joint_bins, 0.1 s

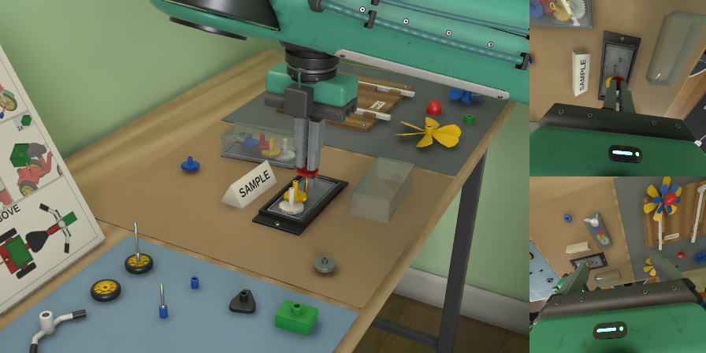R joints 104 15 -87 81 -77 99 -112, 611 -2 238, 0 0 -100, 0 -100 0, 110. L joints 111 37 -117 117 98 -70 -11, 498 148 67, 0 0 -100, -100 -7 0, 6. Torso joints 533. Camera 71 906 503, 48 -74 -47, -83 -55 1

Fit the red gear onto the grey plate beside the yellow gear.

128 128 128 128 128 128 128 255 127 128 128 128 127 128 128 14 128
